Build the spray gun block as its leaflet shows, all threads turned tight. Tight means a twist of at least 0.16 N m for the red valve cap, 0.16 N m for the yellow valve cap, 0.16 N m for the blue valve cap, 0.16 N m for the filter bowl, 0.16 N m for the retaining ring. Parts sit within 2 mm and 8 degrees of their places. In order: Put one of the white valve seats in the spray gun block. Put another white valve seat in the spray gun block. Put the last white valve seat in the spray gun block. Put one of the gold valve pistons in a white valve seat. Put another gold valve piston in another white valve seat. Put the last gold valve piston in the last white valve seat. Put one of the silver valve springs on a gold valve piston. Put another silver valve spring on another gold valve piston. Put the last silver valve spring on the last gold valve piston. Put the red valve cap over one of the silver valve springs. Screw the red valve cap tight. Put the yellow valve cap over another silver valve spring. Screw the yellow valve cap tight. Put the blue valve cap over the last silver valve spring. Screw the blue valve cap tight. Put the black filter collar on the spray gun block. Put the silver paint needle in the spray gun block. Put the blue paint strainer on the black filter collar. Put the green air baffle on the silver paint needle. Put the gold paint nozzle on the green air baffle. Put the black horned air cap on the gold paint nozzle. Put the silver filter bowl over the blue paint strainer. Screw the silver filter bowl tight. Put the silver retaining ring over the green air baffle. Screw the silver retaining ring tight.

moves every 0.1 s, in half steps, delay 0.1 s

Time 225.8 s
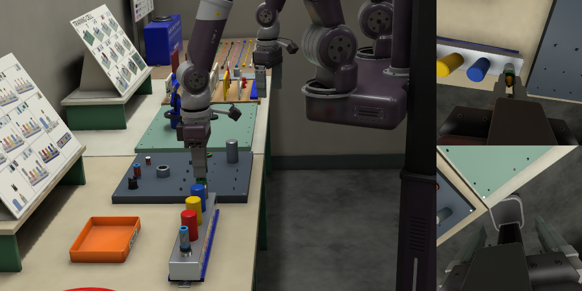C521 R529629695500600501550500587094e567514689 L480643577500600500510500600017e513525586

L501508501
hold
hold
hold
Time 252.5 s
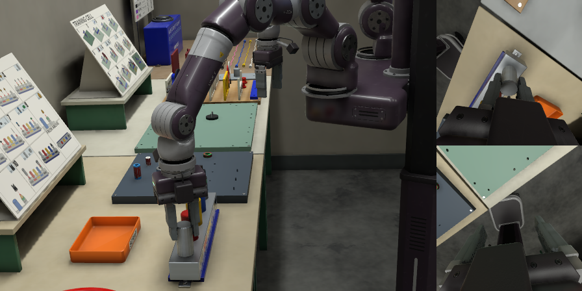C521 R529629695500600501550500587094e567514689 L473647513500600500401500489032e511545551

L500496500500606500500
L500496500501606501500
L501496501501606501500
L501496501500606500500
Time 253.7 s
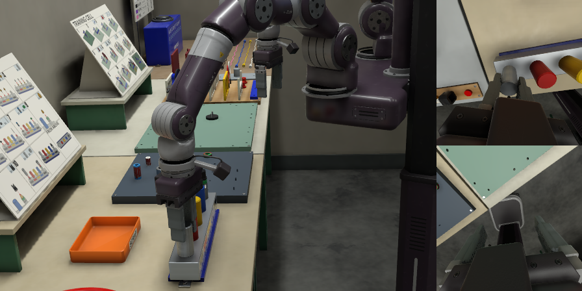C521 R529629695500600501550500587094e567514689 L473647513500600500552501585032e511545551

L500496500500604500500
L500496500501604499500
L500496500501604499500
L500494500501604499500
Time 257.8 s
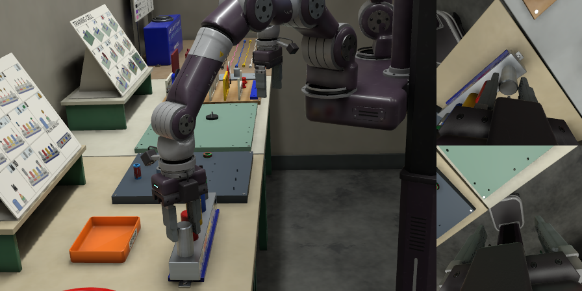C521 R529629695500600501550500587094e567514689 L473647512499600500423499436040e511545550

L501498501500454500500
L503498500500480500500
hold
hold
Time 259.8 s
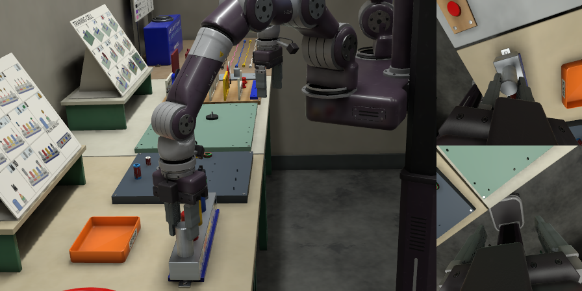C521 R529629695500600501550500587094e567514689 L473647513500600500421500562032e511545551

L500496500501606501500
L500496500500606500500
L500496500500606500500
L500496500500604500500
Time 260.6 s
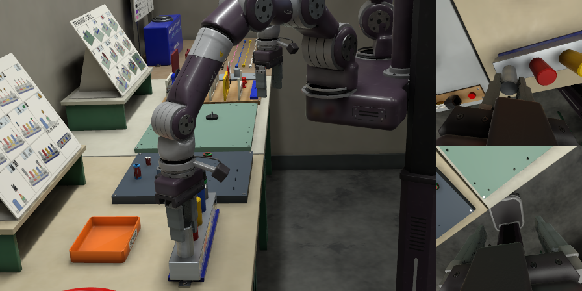C521 R529629695500600501550500587094e567514689 L473647513500600499567501574032e511545550

L500496500501606501500
L500496500500604500500
L500496500500604500500
L501496501500604500500
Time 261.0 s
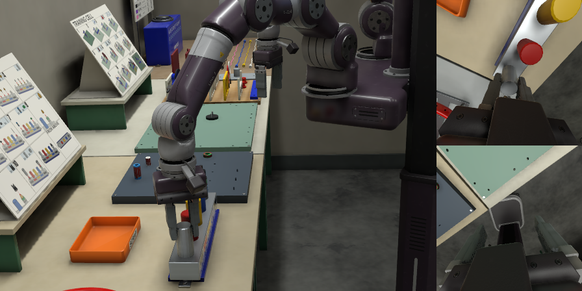C521 R529629695500600501550500587094e567514689 L473647513499600500599501515032e511545550

L501496501500594500500
L501496501501572499500
L501496501501546499500
hold
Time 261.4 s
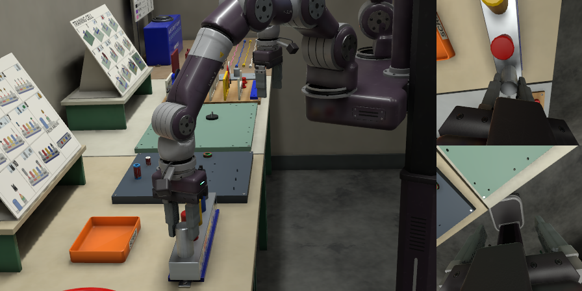C521 R529629695500600501550500587094e567514689 L473647513500600500588500453032e511545550

L501494501500504500500
L501494501500500500500
hold
L501494501500500500510
L501494501500500500508
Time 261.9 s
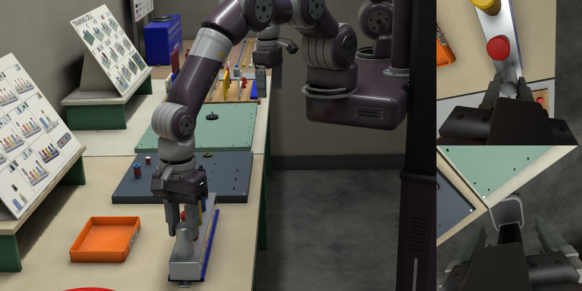C521 R529629695500600501550500587094e567514689 L473647513500600500587500451032e511545550

L501496501
hold
L503500500500482500500
L504500502500452500500
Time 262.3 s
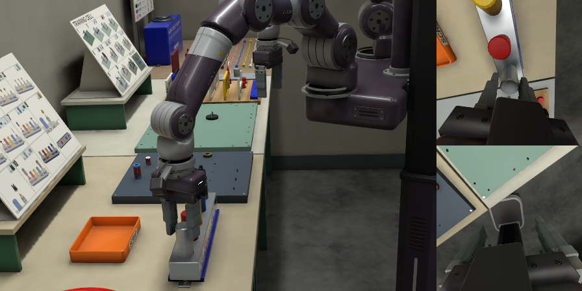C521 R529629695500600501550500587094e567514689 L473647513500600500588500452040e511545550

L504498502500424500500
L504496502500404500500
L501498501500394500500
L501498501500390500500
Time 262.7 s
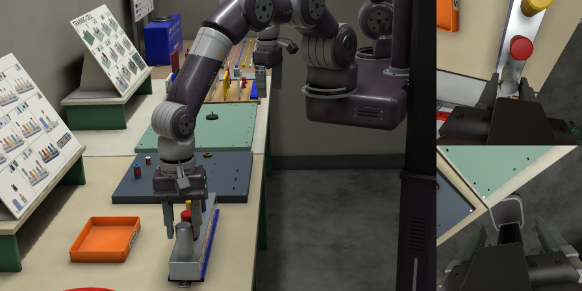C521 R529629695500600501550500587094e567514689 L473647513499600500600501510040e511544550

L501498501499388499500
L503498500499388499500
L503498500500388500500
L503498500500390500500
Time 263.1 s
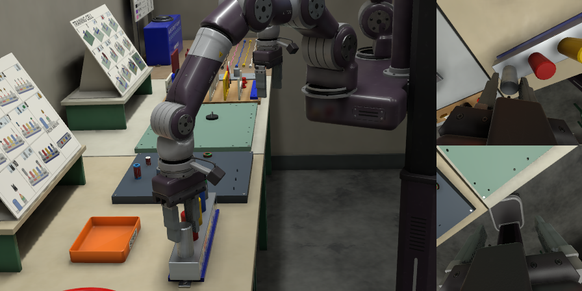C521 R529629695500600501550500587094e567514689 L473647512500600500552500585040e511545550

L503498503500388500500
L503498503500388500500
L501496501500388500500
L501496501500390500500
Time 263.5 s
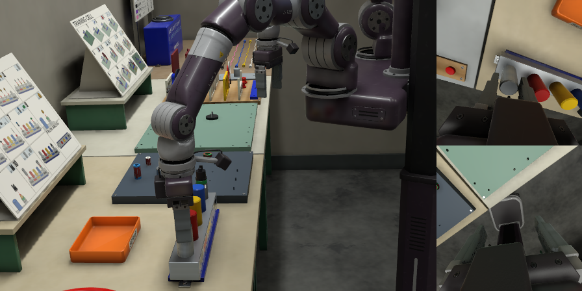C521 R529629695500600501550500587094e567514689 L473647513500600500482500598040e511545550

L501498501499390499500
L503498500499390499500
L503498500499388501500
L503498500499390501500
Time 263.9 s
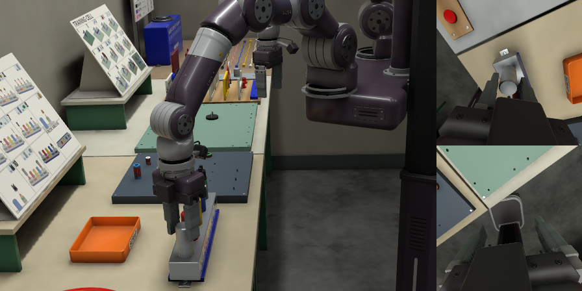C521 R529629695500600501550500587094e567514689 L473647512500600500416500554040e510545550

L503498503500390500500
L501496501500390500500
L501498501500402500500
L503498500499422501500
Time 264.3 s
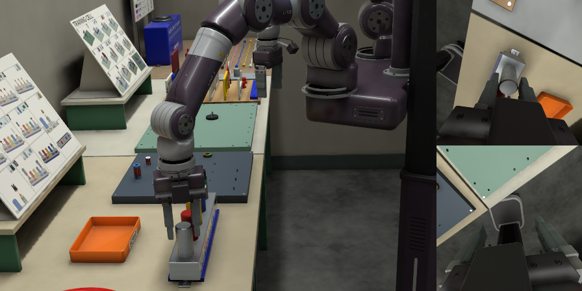C521 R529629695500600501550500587094e567514689 L473647513500600500403500477040e510545550

L503498500499450501500
L503496500500480500500
hold
L501498501
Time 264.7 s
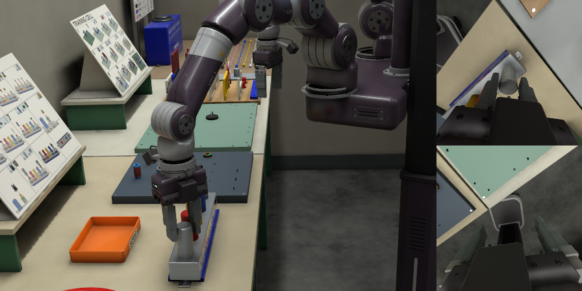C521 R529629695500600501550500587094e567514689 L473647512500600500414500449040e511545550

L501498501500500500460
hold
L500498500
hold
L500498500499516501500
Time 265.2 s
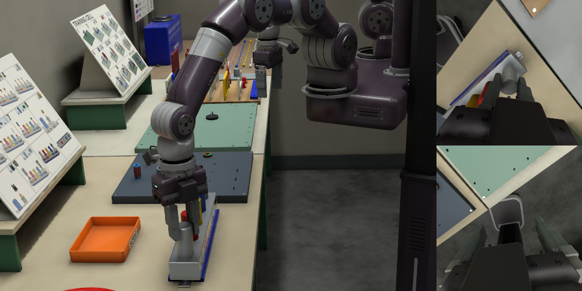C521 R529629695500600501550500587094e567514689 L473647513500600500414500449032e510545550

L500498500499546501500
L500498500500572500500
L500498500501592501500
L500498500501602501500
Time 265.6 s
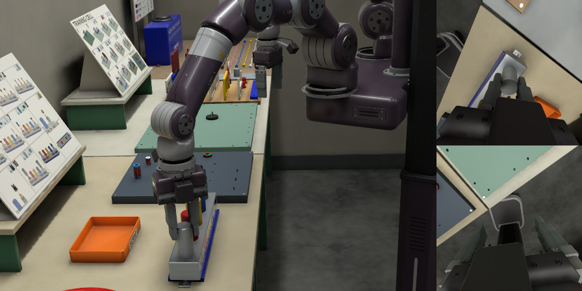C521 R529629695500600501550500587094e567514689 L473647513500600500403500476032e510545550

L501498501501604501500
L501498501501604501500
L501498501501606501500
L501498501501606501500
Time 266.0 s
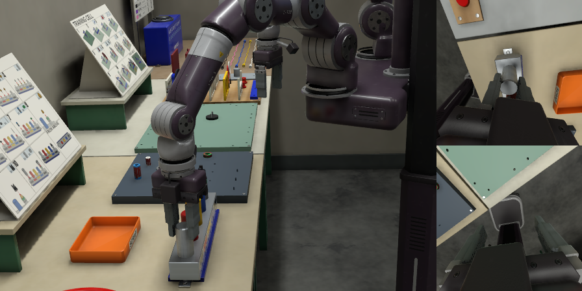C521 R529629695500600501550500587094e567514689 L473647513500600500413500549032e510545550

L501498501501606501500
L501498501501604501500
L501496501501604501500
L501496501501604501500
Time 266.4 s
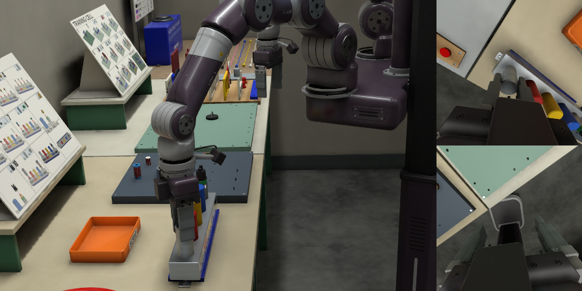C521 R529629695500600501550500587094e567514689 L473647513500600500481500598032e511544551

L501496501500604500500
L501496501501602499500
L500496500501604499500
L501496499501604499500
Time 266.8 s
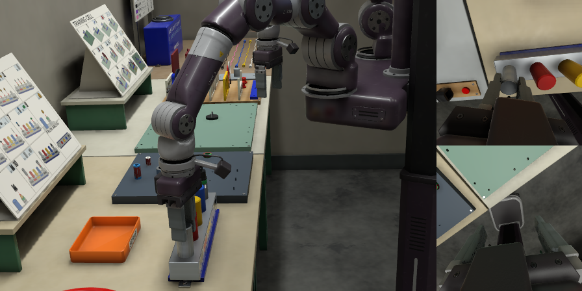C521 R529629695500600501550500587094e567514689 L473647513500600500546501589032e511544551

L501496499500602500500
L501496499500602500500
L500496500501604499500
L500496500501594499500
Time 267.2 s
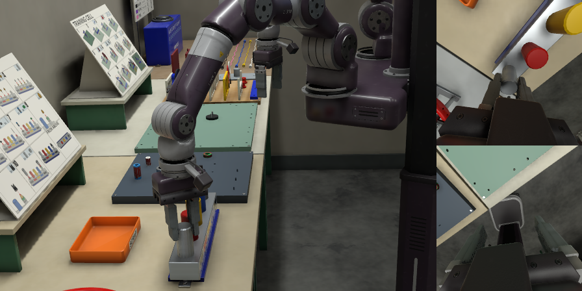C521 R529629695500600501550500587094e567514689 L473647513500600499595501532032e511544551

L500496500500572500500
L500496500500548500500
hold
hold
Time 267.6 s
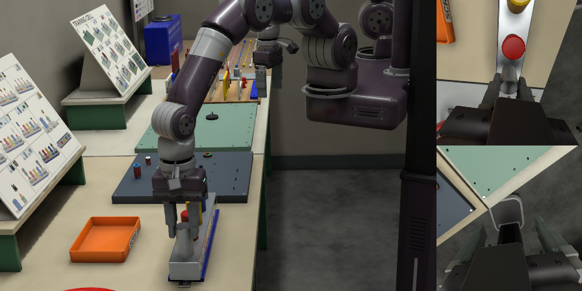C521 R529629695500600501550500587094e567514689 L473647513500600500598500479032e510545550

L501496501500502500500
hold
hold
L501496501500502500512
hold
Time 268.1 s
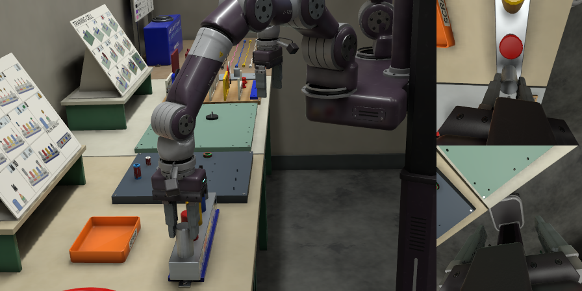C521 R529629695500600501550500587094e567514689 L473647513500600500597500477034e510545550

hold
hold
hold
hold
L503482500
